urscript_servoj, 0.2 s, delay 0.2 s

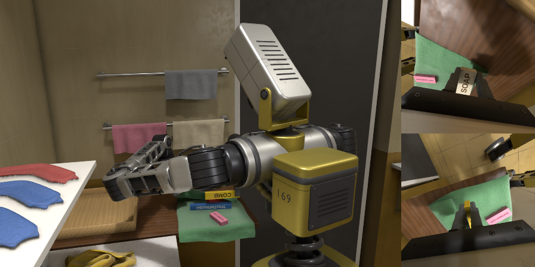R joints 81 29 -89 110 81 -89 11, 384 -70 75, 1 0 -100, -94 34 -1, 11. L joints 67 38 -64 91 79 -94 -44, 486 163 93, -1 -17 -98, 100 -4 0, 35. Torso joints 412. Base. Camera -528 501 571, 89 -41 -23, -42 -91 -3
servoj([1.4071, 0.5131, -1.5593, 1.9172, 1.4061, -1.5539, 0.1851]) # right
rq_move(229) # right
servoj([1.1733, 0.6681, -1.1171, 1.5850, 1.3837, -1.6407, -0.7764]) # left
rq_move(174) # left
set_torso([0.412])
set_base([0.000, 0.000, 0.0000])

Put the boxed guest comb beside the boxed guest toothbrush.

servoj([1.3986, 0.5108, -1.5569, 1.9329, 1.4049, -1.5527, 0.2344]) # right
rq_move(239) # right
servoj([1.2538, 0.5452, -1.1214, 1.3659, 1.3595, -1.6286, -1.0375]) # left
rq_move(187) # left
